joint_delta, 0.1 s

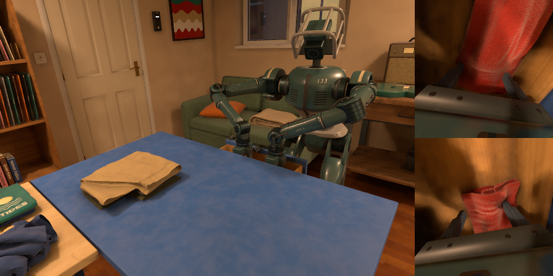R joints 87 45 -112 107 -98 68 -23, 412 -194 673, -3 0 -100, -100 5 3, 83. L joints 90 6 -116 86 93 -65 -13, 421 -20 670, -2 1 -100, -100 5 2, 89. Torso joints 243. Base. Camera 1421 423 1311, -71 -59 -37, -62 78 -6

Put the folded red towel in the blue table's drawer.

R496495497491495497499507 L501496492493506508495507 B500500500
